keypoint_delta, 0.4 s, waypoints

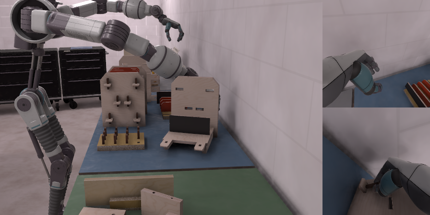R 235 468 1553, -9 74 -66, 94 -16 -31, 0, tips 20 48 152, 24 72 155, 9 56 79. L 90 150 2375, 3 88 -47, -100 1 -5, 42, tips 21 -27 153, 34 -89 154, 9 -89 154. Base. Camera 565, 0 26 96, 100 1 0

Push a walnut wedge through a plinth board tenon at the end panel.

R500502498499499501499499501t505513496i502485495m500500500 L501500499496499501505499501t500500500i500500500m500500501
